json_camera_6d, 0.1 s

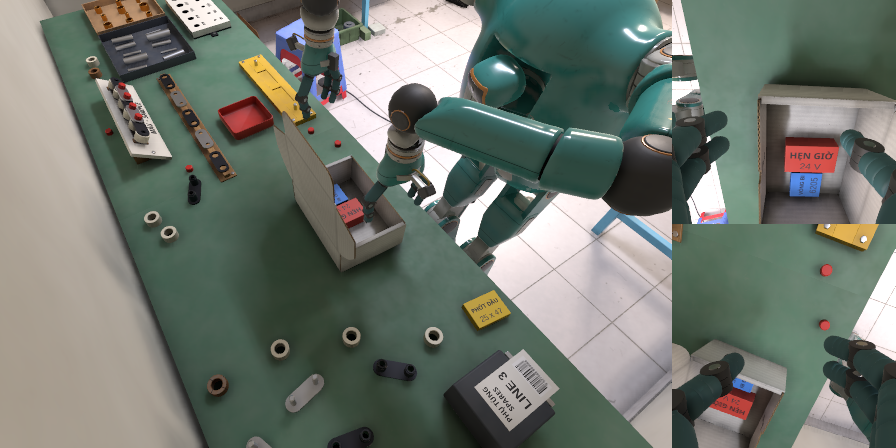R -42 -274 900, -5 60 80, 58 -63 52, 65, tips 0 -42 145, 12 40 147, -12 40 147. L 112 -36 779, -1 57 82, -88 39 -28, 92, tips 0 56 145, 12 -54 147, -12 -54 147. Base. Camera 751, -1 -57 -82
{"right": {"position": [-0.042, -0.274, 0.900], "rotation": [-0.814, -0.489, 0.313, 0.578, -0.632, 0.516], "gripper": 0.065, "thumb": [0.000, -0.042, 0.145], "index": [0.012, 0.040, 0.147], "middle": [-0.012, 0.040, 0.147]}, "left": {"position": [0.112, -0.036, 0.779], "rotation": [0.479, 0.721, -0.501, -0.878, 0.388, -0.281], "gripper": 0.092, "thumb": [0.000, 0.056, 0.145], "index": [0.012, -0.054, 0.147], "middle": [-0.012, -0.054, 0.147]}, "base": [0.000, 0.000, 0.000]}

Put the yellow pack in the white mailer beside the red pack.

{"right": {"position": [-0.042, -0.274, 0.901], "rotation": [-0.814, -0.490, 0.312, 0.578, -0.633, 0.516], "gripper": 0.065, "thumb": [0.000, -0.041, 0.145], "index": [0.012, 0.041, 0.147], "middle": [-0.012, 0.040, 0.147]}, "left": {"position": [0.150, -0.006, 0.762], "rotation": [0.463, 0.726, -0.509, -0.886, 0.379, -0.266], "gripper": 0.092, "thumb": [0.000, 0.056, 0.145], "index": [0.012, -0.054, 0.147], "middle": [-0.012, -0.054, 0.147]}, "base": [0.000, 0.000, 0.000]}
